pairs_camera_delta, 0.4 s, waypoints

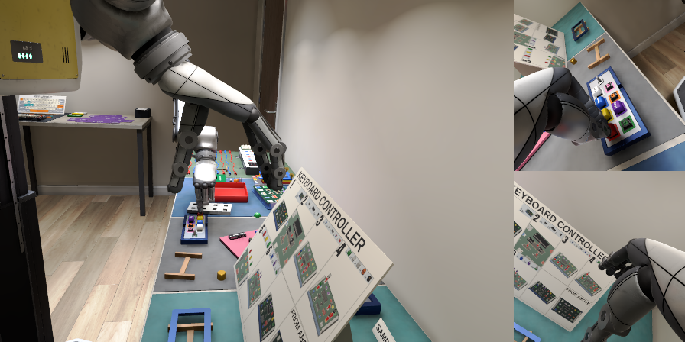R -42 10 445, -1 96 29, 98 -5 19, 104, tips 9 -10 133, 25 112 135, 7 113 135, -11 113 131. L -177 116 1091, -5 96 27, -18 -27 95, 0, tips 17 -44 135, 18 -58 136, 7 -47 80, -11 -44 71. Base. Camera 480, 6 -96 -28

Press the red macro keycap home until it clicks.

R: position x=+0 y=+0 z=+0 rotation rx=+0.1 ry=+0.2 rz=-0.5 | L: position x=-1 y=+14 z=+4 rotation rx=-0.6 ry=+0.0 rz=+0.7 grip=+1 thumb thumb_x=+1 thumb_y=-3 thumb_z=-1 index index_x=+1 index_y=+4 index_z=-1 middle middle_x=+0 middle_y=+0 middle_z=-2 ring ring_x=+0 ring_y=+0 ring_z=-2 | base forward=+0 left=+0 turn_left=+0.0
